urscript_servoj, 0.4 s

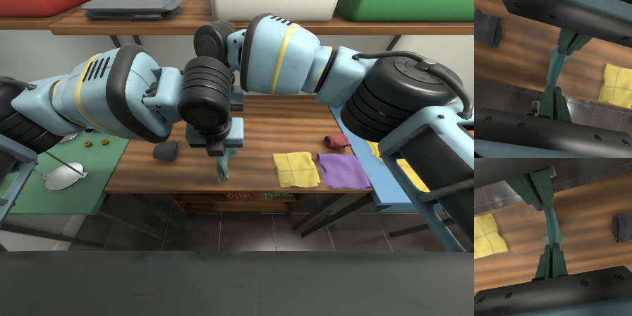R joints 123 0 -89 64 99 -96 -115, 537 40 940, -12 0 -99, 1 100 0, 2. L joints 118 22 -83 116 75 -97 92, 456 44 943, 29 0 -96, 1 -100 0, 3. Torso joints 379. Base. Head 0 54. Camera 197 0 1271, 58 0 -81, 0 -100 0
servoj([2.1402, 0.0051, -1.5483, 1.1244, 1.7276, -1.6680, -2.0051]) # right
rq_move(249) # right
servoj([2.0579, 0.3872, -1.4472, 2.0306, 1.3093, -1.7011, 1.6135]) # left
rq_move(249) # left
set_torso([0.379])
set_base([0.000, 0.000, 0.0000])
set_head([0.0017, 0.9492])

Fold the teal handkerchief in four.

servoj([2.1400, 0.0050, -1.5477, 1.1242, 1.7278, -1.6694, -2.0113]) # right
rq_move(255) # right
servoj([2.0573, 0.3875, -1.4474, 2.0319, 1.3100, -1.7016, 1.6149]) # left
rq_move(255) # left
set_head([0.0006, 0.9482])
